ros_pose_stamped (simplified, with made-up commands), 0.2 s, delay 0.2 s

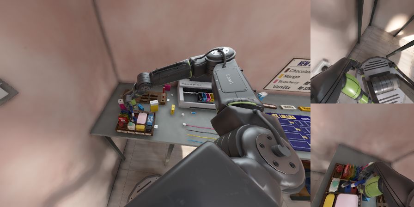R 494 -139 944, -9 2 -100, 86 50 -7, 6, tips 15 38 124, 24 58 125, 6 59 125, -10 41 61, -21 40 55. L 110 187 631, -40 -54 -74, -85 -8 52, 96, tips 15 12 123, 21 -106 124, 4 -106 125, -13 -107 122, -28 -104 102. Base. Head -33 48. Camera 88 -43 1418, 56 -36 -74, -54 -84 0
right_pose: {position: {x: 0.4938, y: -0.1386, z: 0.9436}, orientation: {x: -0.497, y: -0.866, z: 0.013, w: 0.046}}
right_gripper: {position: 0.0059}
right_thumb: {thumb_x: 0.0150, thumb_y: 0.0377, thumb_z: 0.1237}
right_index: {index_x: 0.0238, index_y: 0.0582, index_z: 0.1246}
right_middle: {middle_x: 0.0057, middle_y: 0.0590, middle_z: 0.1246}
right_ring: {ring_x: -0.0098, ring_y: 0.0413, ring_z: 0.0609}
right_little: {little_x: -0.0211, little_y: 0.0401, little_z: 0.0550}
left_pose: {position: {x: 0.1098, y: 0.1865, z: 0.6312}, orientation: {x: 0.735, y: -0.574, z: 0.009, w: 0.362}}
left_gripper: {position: 0.0960}
left_thumb: {thumb_x: 0.0150, thumb_y: 0.0120, thumb_z: 0.1231}
left_index: {index_x: 0.0211, index_y: -0.1057, index_z: 0.1242}
left_middle: {middle_x: 0.0040, middle_y: -0.1062, middle_z: 0.1253}
left_ring: {ring_x: -0.0126, ring_y: -0.1069, ring_z: 0.1215}
left_little: {little_x: -0.0282, little_y: -0.1044, little_z: 0.1022}
base: {forward: 0.0000, left: 0.0000, turn_left: 0.000}
head: {pan: -0.571, tilt: 0.834}

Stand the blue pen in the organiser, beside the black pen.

right_pose: {position: {x: 0.4833, y: -0.1344, z: 0.9270}, orientation: {x: -0.498, y: -0.867, z: -0.001, w: 0.006}}
right_gripper: {position: 0.0088}
right_thumb: {thumb_x: 0.0151, thumb_y: 0.0355, thumb_z: 0.1239}
right_index: {index_x: 0.0239, index_y: 0.0602, index_z: 0.1247}
right_middle: {middle_x: 0.0057, middle_y: 0.0615, middle_z: 0.1245}
right_ring: {ring_x: -0.0099, ring_y: 0.0415, ring_z: 0.0608}
right_little: {little_x: -0.0215, little_y: 0.0402, little_z: 0.0556}
left_pose: {position: {x: 0.1092, y: 0.1867, z: 0.6314}, orientation: {x: 0.735, y: -0.574, z: 0.009, w: 0.361}}
